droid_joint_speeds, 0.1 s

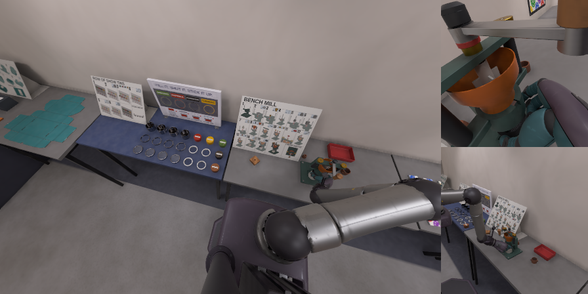R joints 62 79 14 104 161 57 -133, 478 -316 868, 76 18 -63, 23 -97 -1, 33, tips 14 14 124, 15 79 125, 6 45 63, -10 43 56, -22 42 51. Torso joints 846. Base. Camera 8 169 1717, 50 14 -85, 26 -97 0

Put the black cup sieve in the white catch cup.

[-0.01, 0.02, 0.00, -0.01, 0.01, 0.00, -0.01, 0.82, 0.001, -0.026, 0.003, -0.005, 0.018, 0.002, 0.000, 0.000, 0.000, 0.000, 0.000, 0.000, 0.000, 0.000, 0.000, 0.000, 0.000, 0.000, 0.00]
